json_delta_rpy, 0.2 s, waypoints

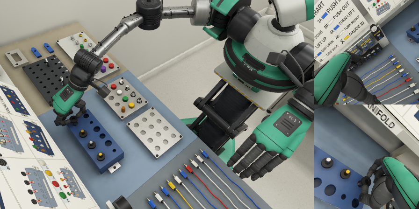R 704 -259 78, -4 2 -100, 100 1 -4, 11, tips 18 29 106, 18 65 108, 7 45 63, -10 43 56, -22 42 51. L 475 181 296, 0 0 -100, -100 0 0, 96, tips 15 12 123, 21 -106 124, 4 -106 125, -13 -107 122, -28 -104 102. Base. Camera 814 157 727, -47 -37 -80, -74 66 13

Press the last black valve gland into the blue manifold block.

{"right": {"position": {"x": 0.3, "y": 0.0, "z": -5.5}, "grip": 0.00, "thumb": {"thumb_x": -0.4, "thumb_y": 4.7, "thumb_z": -2.7}, "index": {"index_x": 1.0, "index_y": -6.3, "index_z": -2.9}, "middle": {"middle_x": 0.0, "middle_y": 0.0, "middle_z": -0.1}, "ring": {"ring_x": -0.5, "ring_y": -0.5, "ring_z": 0.5}, "little": {"little_x": 0.6, "little_y": -0.8, "little_z": 0.2}}, "base": {"forward": -0.1, "left": 0.0, "turn_left": 0.0}}
